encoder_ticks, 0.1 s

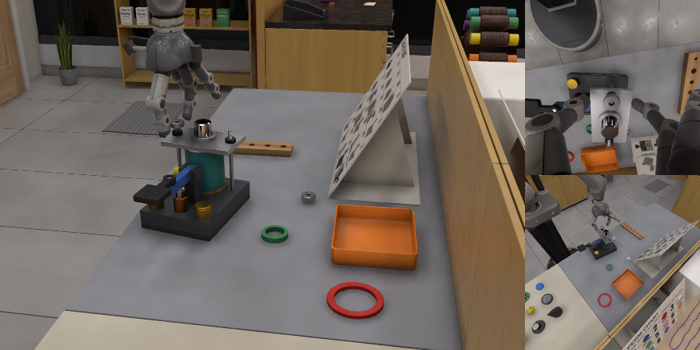R joints -23 26 15 110 -22 52 -47, 475 296 187, 1 1 -100, 26 97 2, 71, tips 0 -51 176, 30 124 157, 0 44 178, -30 125 157. Torso joints 854. Base. Camera 812 -893 625, -12 90 -42, 99 13 -2
1786,2341,2214,3298,1798,2640,1518,71,0,-51,176,30,124,157,0,44,178,-30,125,157,854,0,0,2048

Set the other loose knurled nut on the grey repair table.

1786,2341,2214,3298,1798,2640,1518,62,0,-46,176,30,124,158,0,39,178,-30,124,157,854,0,0,2048
